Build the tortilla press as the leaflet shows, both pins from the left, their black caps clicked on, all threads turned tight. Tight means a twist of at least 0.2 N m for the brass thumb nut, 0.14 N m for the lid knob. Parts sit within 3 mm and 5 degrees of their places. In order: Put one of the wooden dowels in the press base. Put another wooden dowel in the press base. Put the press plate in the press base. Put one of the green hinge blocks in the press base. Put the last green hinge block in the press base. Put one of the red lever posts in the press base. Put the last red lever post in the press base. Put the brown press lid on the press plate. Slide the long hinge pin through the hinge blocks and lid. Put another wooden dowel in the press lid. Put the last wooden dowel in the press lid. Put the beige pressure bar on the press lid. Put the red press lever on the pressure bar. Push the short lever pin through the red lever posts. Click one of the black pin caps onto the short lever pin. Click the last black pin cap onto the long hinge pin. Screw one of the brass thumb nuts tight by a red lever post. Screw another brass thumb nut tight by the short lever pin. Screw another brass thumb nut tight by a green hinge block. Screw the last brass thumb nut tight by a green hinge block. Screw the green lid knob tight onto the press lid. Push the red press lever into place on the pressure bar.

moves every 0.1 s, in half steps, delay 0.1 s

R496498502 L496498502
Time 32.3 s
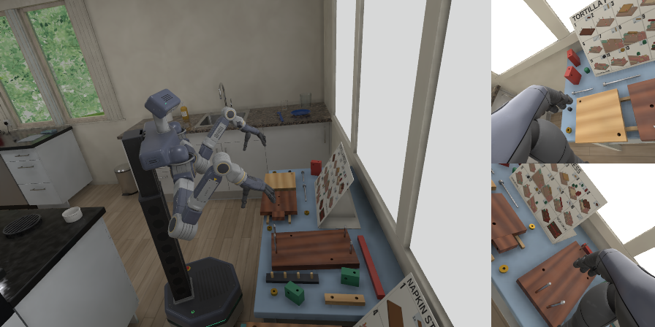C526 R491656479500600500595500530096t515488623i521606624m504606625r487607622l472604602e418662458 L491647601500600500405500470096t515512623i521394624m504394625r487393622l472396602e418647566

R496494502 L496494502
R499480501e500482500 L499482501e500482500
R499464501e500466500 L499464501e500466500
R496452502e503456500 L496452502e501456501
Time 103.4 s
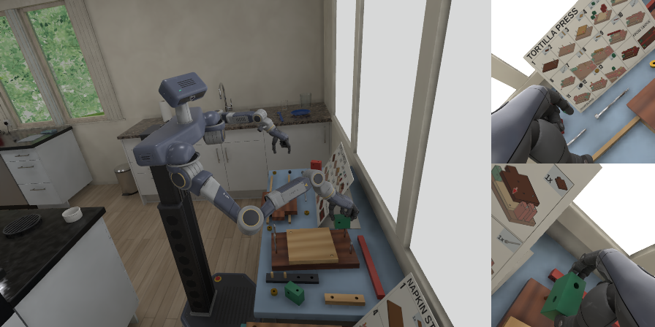C526 R577691484500600497600500495057t516511624i524583625m506583625r490543556l478541551e483654447 L529663609500600500405500530044t515493625i515413625m506457574r490460566l478461559e437617658

R497508497
R497502500
R499500504
R499500501
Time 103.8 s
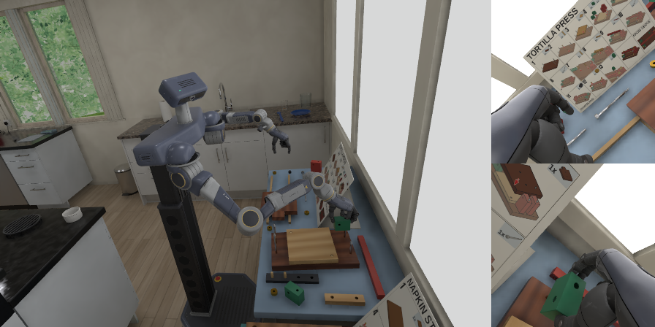C526 R577692484500600497600500495057t516511624i524583625m506583625r490543556l478541551e483655447 L529663609500600500405500530044t515493625i515413625m506457574r490460566l478461559e437617658

R500500497
R496498496
R494498497
R496500499
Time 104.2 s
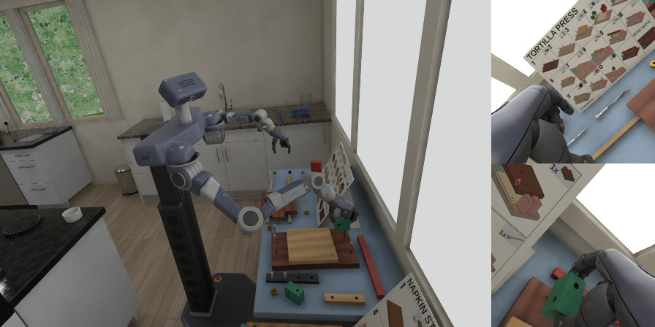C526 R577693484500600497600500495057t516511624i524583625m506582625r490543556l478541551e483655447 L529663609500600500405500530044t515493625i515413625m506457574r490460566l478461559e437617658

R499502499
hold
hold
hold
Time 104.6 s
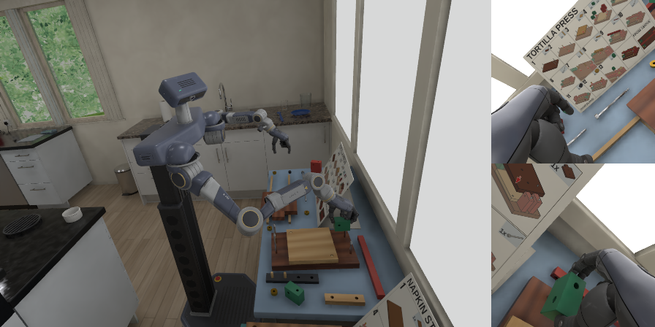C526 R577693484500600497600500495057t516511624i524583625m506582625r490543556l478541551e483655447 L529663609500600500405500530044t515493625i515413625m506457574r490460566l478461559e437617658

R499516499t500522497
R499534499
R496546499
R497544500
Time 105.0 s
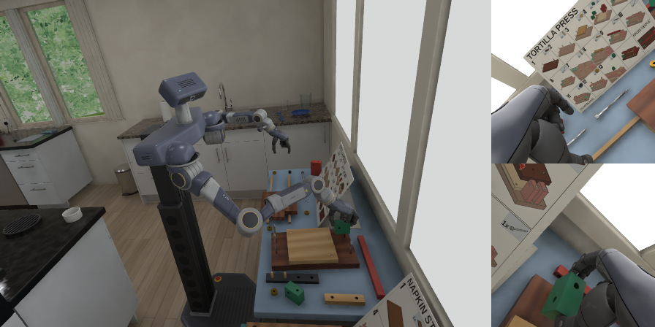C526 R577698484500600497600500495057t515511624i524583625m506582625r490543556l478541551e482657448 L529663609500600500405500530044t515493625i515413625m506457574r490460566l478461559e437617658

R499534499499500499500
R497522497t500516498i499493500m500491498
R496508499500500500500t500506500i500498500m500497500 L496498499
Rt500499500i500501500m500501500
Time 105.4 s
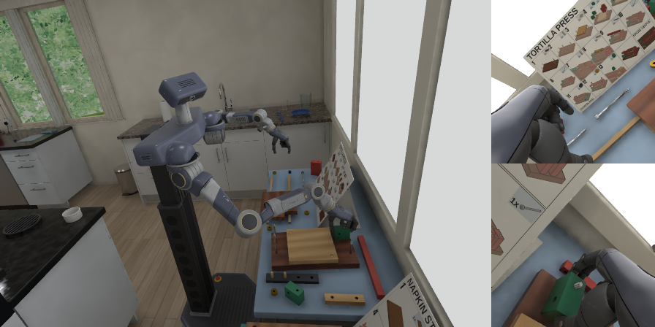C526 R577705484501600496600499495057t515511624i523583625m506583625r490543556l478541551e481660449 L529663609500600500405500530044t515493625i515413625m506457574r490460566l478461559e437617658

R499500499t500498500i500502500m500502500
Rt500497500i500503500m500503500
Rt500496500i500504500m500504500
Rt500495500i500505500m500505500r500498503l500500503
